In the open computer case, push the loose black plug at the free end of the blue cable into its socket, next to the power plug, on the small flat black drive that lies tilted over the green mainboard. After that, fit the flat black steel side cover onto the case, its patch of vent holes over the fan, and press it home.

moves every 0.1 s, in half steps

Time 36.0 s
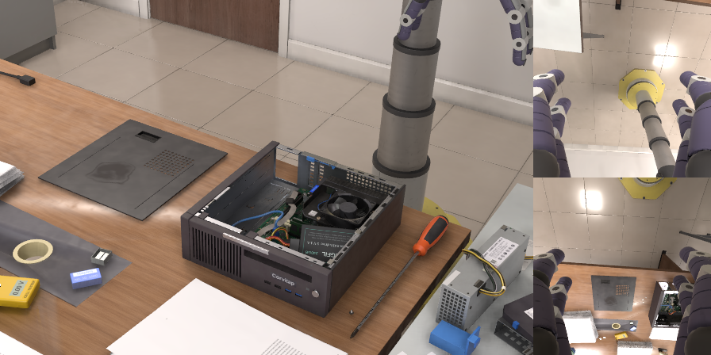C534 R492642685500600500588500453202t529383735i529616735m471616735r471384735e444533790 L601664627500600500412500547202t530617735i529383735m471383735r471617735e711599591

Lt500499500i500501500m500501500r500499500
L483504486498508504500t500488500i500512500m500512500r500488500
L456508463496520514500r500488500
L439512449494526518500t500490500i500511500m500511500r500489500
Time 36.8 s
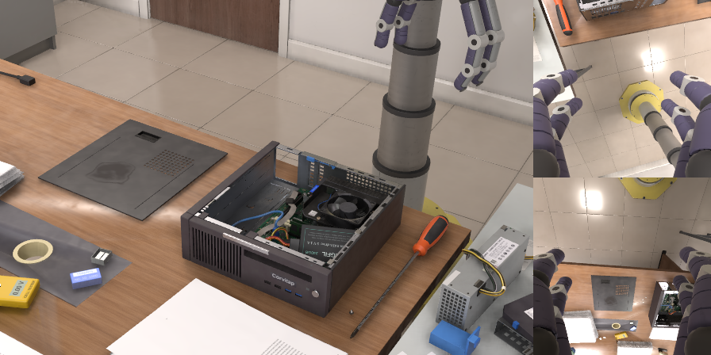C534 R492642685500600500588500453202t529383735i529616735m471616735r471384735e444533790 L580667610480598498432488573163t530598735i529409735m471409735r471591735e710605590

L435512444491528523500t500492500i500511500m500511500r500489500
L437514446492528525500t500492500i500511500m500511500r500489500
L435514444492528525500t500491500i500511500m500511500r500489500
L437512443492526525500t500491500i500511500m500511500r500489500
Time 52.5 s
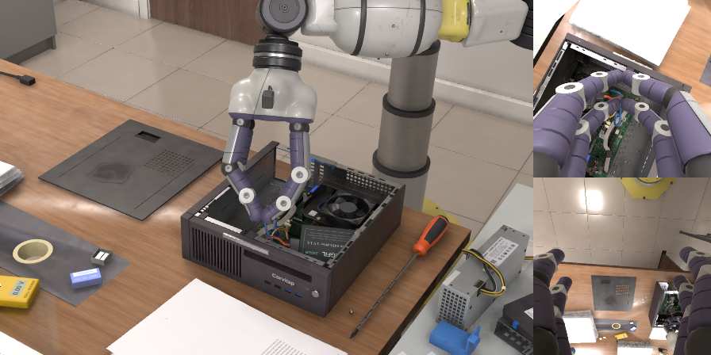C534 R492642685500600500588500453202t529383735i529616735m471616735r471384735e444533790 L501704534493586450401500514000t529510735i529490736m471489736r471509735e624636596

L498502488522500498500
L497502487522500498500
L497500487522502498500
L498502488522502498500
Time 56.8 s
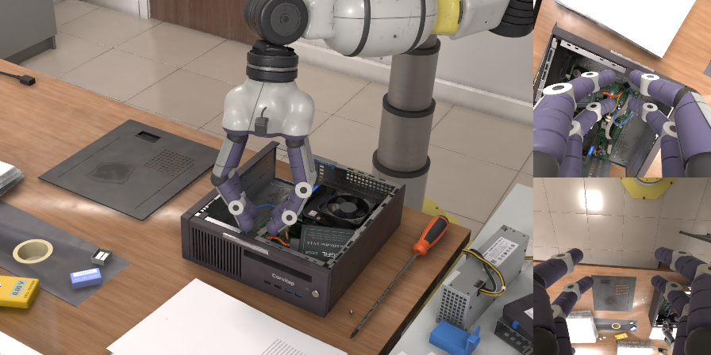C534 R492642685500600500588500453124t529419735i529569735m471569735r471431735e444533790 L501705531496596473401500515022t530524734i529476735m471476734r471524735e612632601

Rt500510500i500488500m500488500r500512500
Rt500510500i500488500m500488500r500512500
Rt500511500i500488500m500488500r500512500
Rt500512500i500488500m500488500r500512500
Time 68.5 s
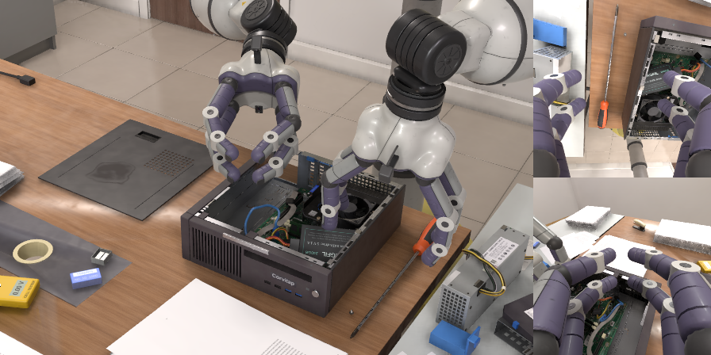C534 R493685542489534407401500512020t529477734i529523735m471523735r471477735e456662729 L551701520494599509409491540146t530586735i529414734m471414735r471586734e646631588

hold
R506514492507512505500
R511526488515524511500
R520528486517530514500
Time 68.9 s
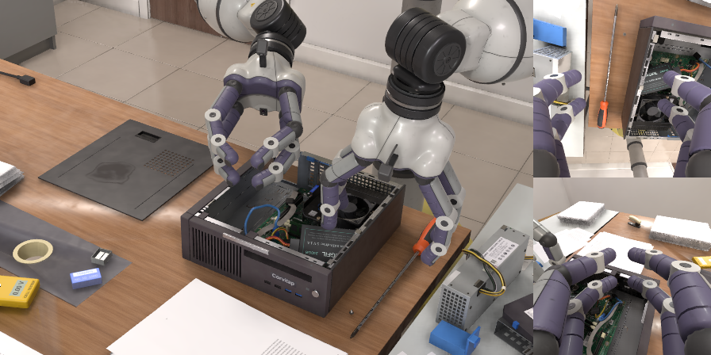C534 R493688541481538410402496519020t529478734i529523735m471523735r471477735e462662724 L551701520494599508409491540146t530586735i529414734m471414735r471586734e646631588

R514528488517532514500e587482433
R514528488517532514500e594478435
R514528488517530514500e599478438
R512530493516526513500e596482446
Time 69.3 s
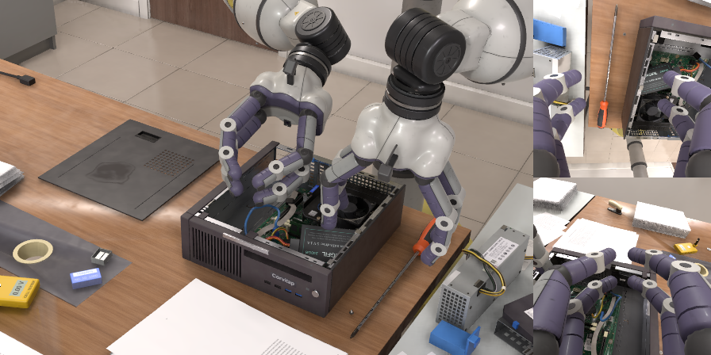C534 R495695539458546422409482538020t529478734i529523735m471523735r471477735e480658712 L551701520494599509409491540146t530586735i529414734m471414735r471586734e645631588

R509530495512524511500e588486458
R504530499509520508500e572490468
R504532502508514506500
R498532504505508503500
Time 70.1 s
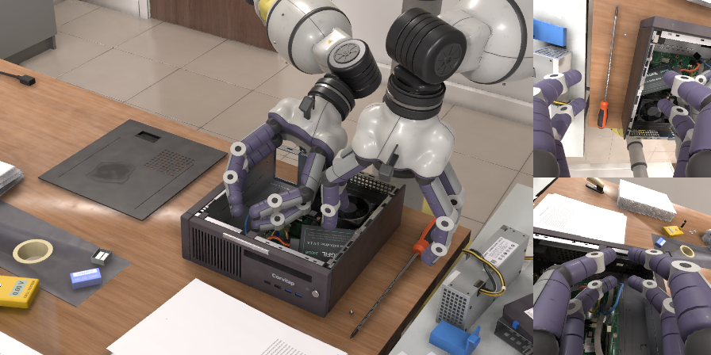C534 R495709540443548434418472550020t529478734i529523735m471523735r471477735e498660705 L551701520494599508409491540146t530586735i529414734m471414735r471586734e646631588

hold
hold
hold
Rt500504500i500495500m500495500r500505500
hold
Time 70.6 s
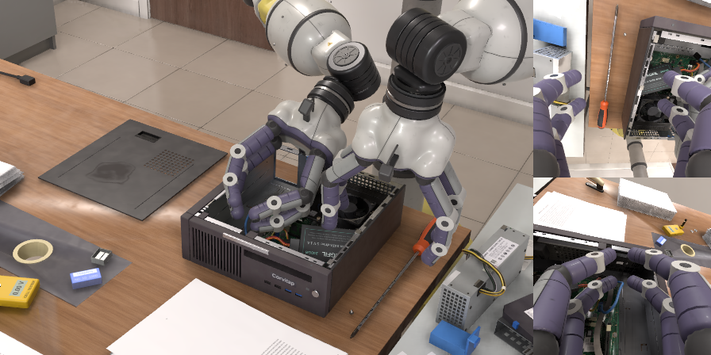C534 R494710541443548434418472550018t529478734i529522735m471521735r471478735e498660705 L551701520494599508409491540146t530586735i529414734m471414735r471586734e646631588

Rt500504501i500494500m500495500r500506500
Rt500504501i500494500m500495500r500506500
Rt500505500i500494500m500495500r500506500
R500500500t500506500i500494500m500495500r500506500
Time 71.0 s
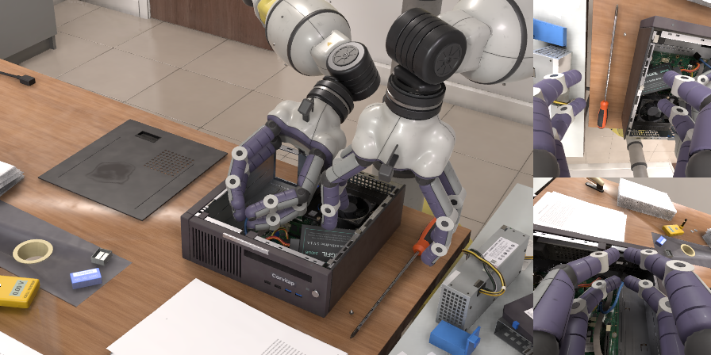C534 R494710541443548433418472550004t529485735i529514735m471515735r471486735e497660705 L551701520494599508409491540146t530586735i529414734m471414735r471586734e646631588

Rt500506500i500494500m500494500r500506500
Rt500505500i500494500m500494500r500507499
Rt500506500i500493500m500492499r500508499
Rt500504498i500495498m500493497r500507497
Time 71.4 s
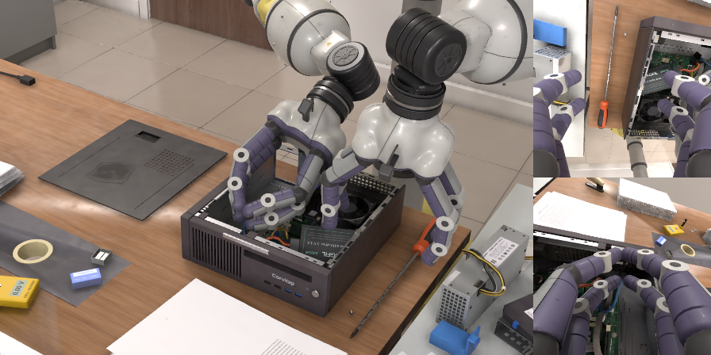C534 R494710541443548433418472550000t529489736i529511737m471514737r471486737e497661705 L551701520494599508409491540146t530586735i529414734m471414735r471586734e646631588

Rt500510496i500487494m500485494r500516493
Rt500515493i500479490m500477490r500524489
Rt500519492i500474488m500472487r500529487
R500498500t500518492m500472487
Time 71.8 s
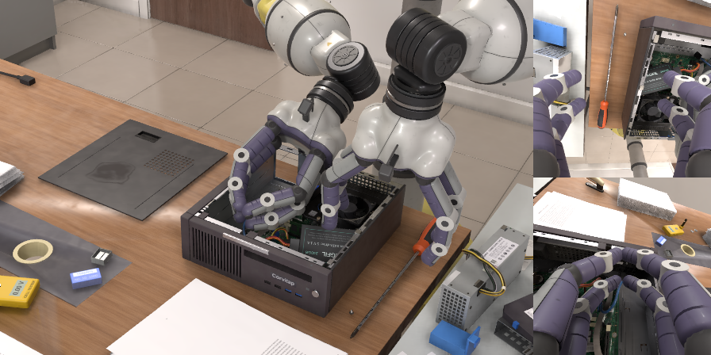C534 R494710541443548433418472550000t529491735i529510736m471513736r471487737e497661705 L551701520494599508409491540146t530586735i529414734m471414735r471586734e646631588

R497488500500492500500
R493478498499482498500e439494520
R489478496499476496500
R489486493501474492500
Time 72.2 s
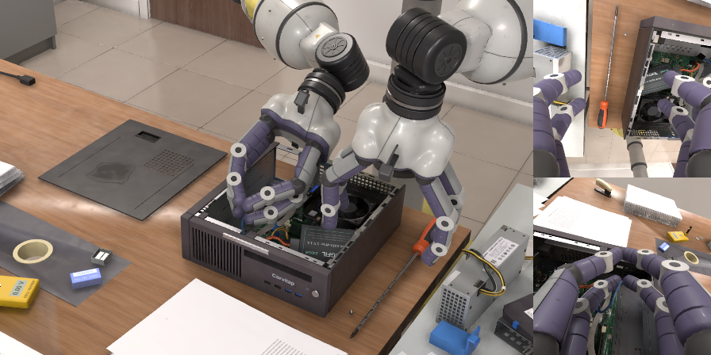C534 R494706540451548428413473542000t529491735i529510736m471513736r471487737e488660708 L551701520494599508409491540146t530586735i529414734m471414735r471586734e646631588

R492492494501472492500
R489492493499472490500
R489494493501472489500
R491498492501472489500e445490528
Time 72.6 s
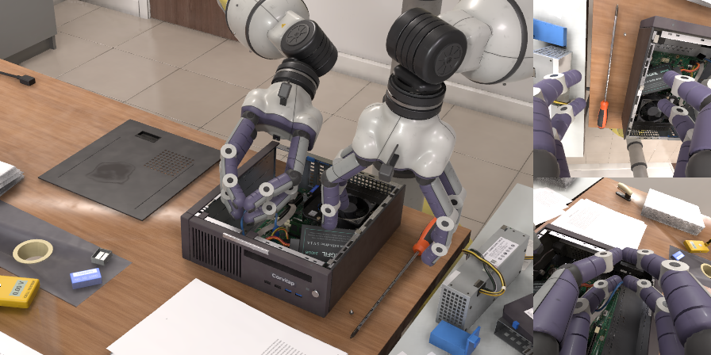C534 R493705538469552420405479524000t529491735i529510736m471513736r471487737e476660714 L551701520494599508409491540146t530586735i529414734m471414735r471586734e646631588

R495500491500472487500e451488525
R495502491501472486500
R495502491503472487500
R495502491503470487500
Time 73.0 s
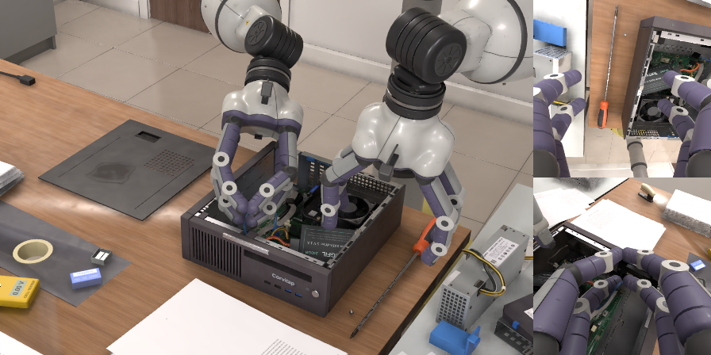C534 R494706536490555417401487504000t529491735i529510736m471513736r471487737e468657718 L551701520494599508409491540146t530586735i529414734m471414735r471586734e646631588

R497504490501472486500
R499502490501474486500
R499500493501484492500e493484501
hold
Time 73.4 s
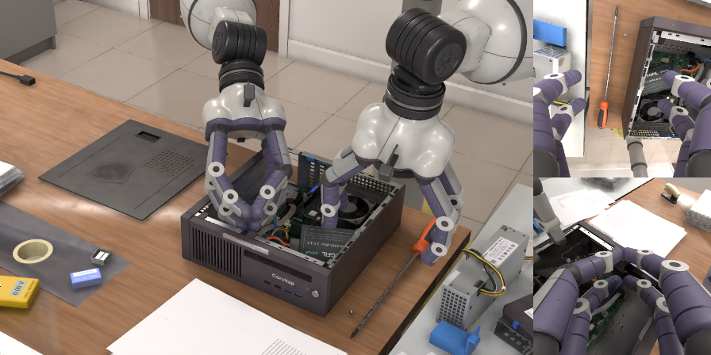C534 R495707534508556417401496487000t529491735i529510736m471513736r471487737e465654719 L551701520494599508409491540146t530586735i529414734m471414735r471586734e646631588

hold
hold
hold
hold
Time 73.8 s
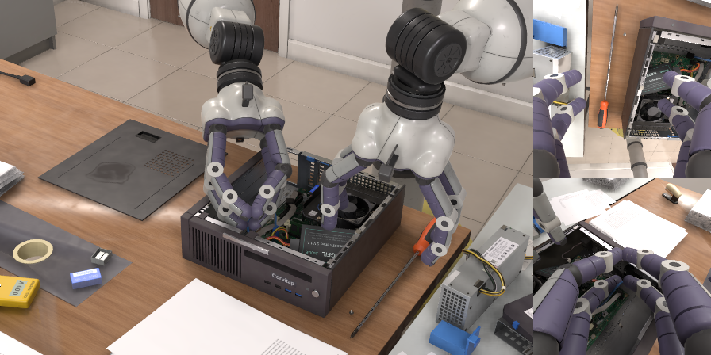C534 R495707534509556417401496487000t529491735i529510736m471513736r471487737e465654719 L551701520494599508409491540146t530586735i529414734m471414735r471586734e646631588

hold
hold
hold
hold
hold
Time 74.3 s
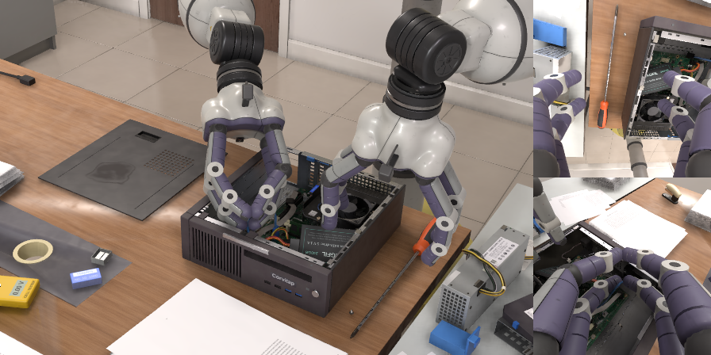C534 R495707534509556417401496487000t529491735i529510736m471513736r471487737e465654719 L551701520494599508409491540146t530586735i529414734m471414735r471586734e646631588

hold
hold
hold
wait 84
R500494500499492496500
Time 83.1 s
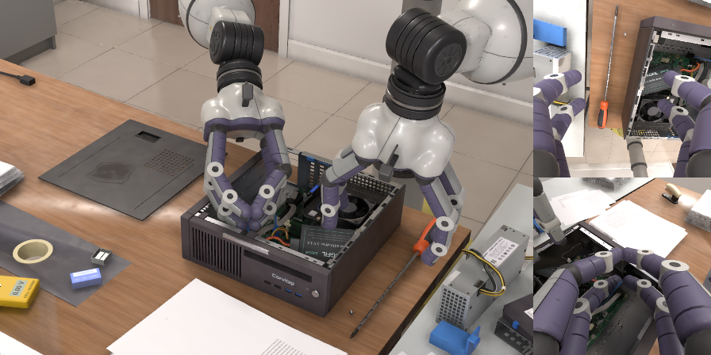C534 R495707534509556417401496486000t529491735i529510736m471513736r471487737e465654719 L551701520494599508409491540146t530586735i529414734m471414735r471586734e646631588

R502490499499484490500
R499490498500482487500
R503494497500482487500
R506498498498482488500
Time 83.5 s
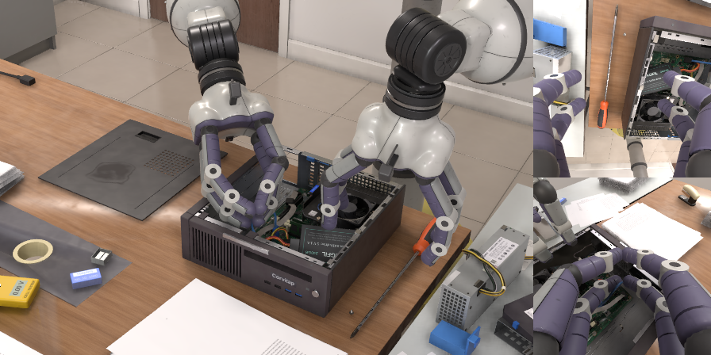C534 R496705534525554420404504473000t529491735i529510736m471513736r471487737e465655719 L551701520494599508409491540146t530586735i529414734m471414735r471586734e646631588

R506502498498482488500
R507506499498482488500i500474487r500529486
R509506498498484488500
R506504498
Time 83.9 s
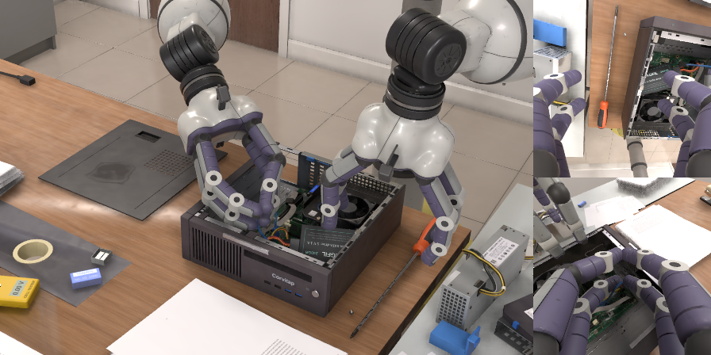C534 R498706534540551424409512461000t529491735i529510736m471513736r471487737e471658716 L551701520494599508409491540146t530586735i529414734m471414735r471586734e646631588

R504502499499498498500
hold
hold
hold
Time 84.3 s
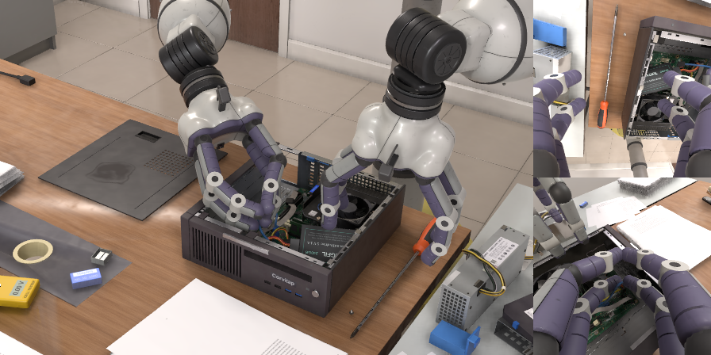C534 R499706534540550423409512461000t529491735i529510736m471513736r471487737e472659716 L551701520494599508409491540146t530586735i529414734m471414735r471586734e646631588

hold
hold
hold
hold
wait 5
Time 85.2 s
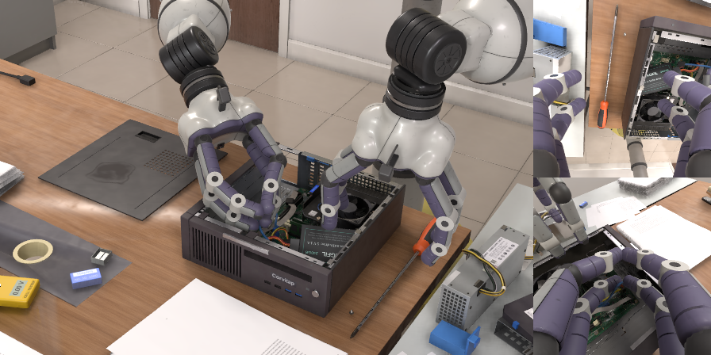C534 R499706534540550423409512461000t529491735i529510736m471513736r471487737e472659716 L551701520494599508409491540146t530586735i529414734m471414735r471586734e646631588

hold
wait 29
L504498507
L507498518
L509498521
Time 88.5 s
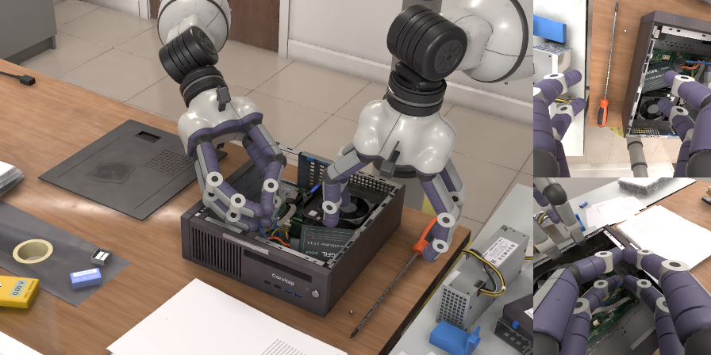C534 R499706534540550423409512461000t529491735i529510736m471513736r471487737e472659716 L552701522494600508409492540146t530586735i529414734m471414735r471586734e648631588

L508498519e520512496
L505500512e510512499
hold
hold
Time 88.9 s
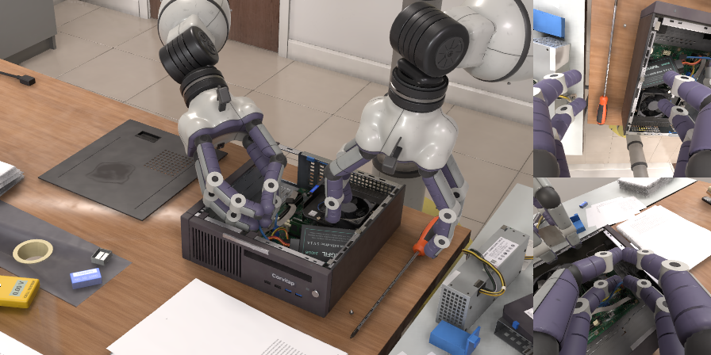C534 R499706534540550423409512461000t529491735i529510736m471513736r471487737e472659716 L553701524494599508409491540146t530586735i529414734m471414735r471586734e652634587

hold
hold
hold
hold
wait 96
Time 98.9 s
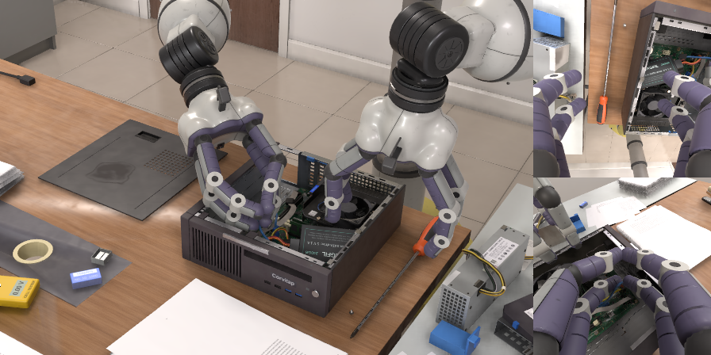C534 R499706534540550423409512461000t529491735i529510736m471513736r471487737e472659716 L553701524494599508409491540146t530586735i529414734m471414735r471586734e651633587

R500502497504502502500
R500502497508506504500
R502502496508508506500
R500502497508508506500
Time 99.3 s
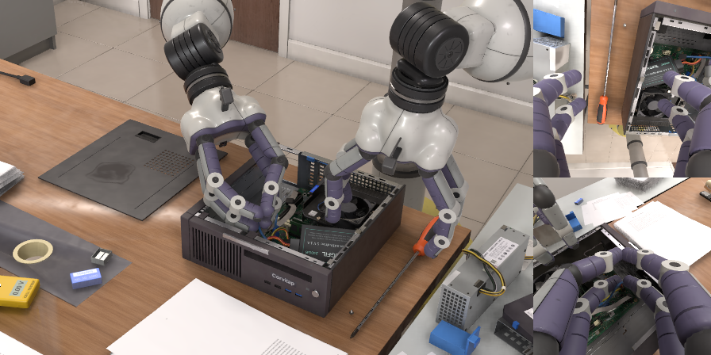C534 R499706533536554424407511465000t529491735i529510736m471513736r471487737e472656715 L553701524494599508409491540146t530586735i529414734m471414735r471586734e651633587

R500504497509508505500
R500504497509508505500
R502506496511506507500
R501504494511506507500
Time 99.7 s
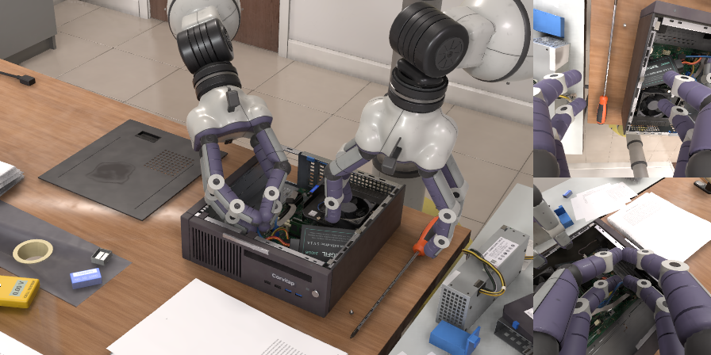C534 R498708533529561426405510471000t529491735i529510736m471513736r471487737e473652713 L553701524494599508409491540146t530586735i529414734m471414735r471586734e651633587

R502504493509506505500
R502508493511506507500
R501508492511506507500
R504504492509504505500
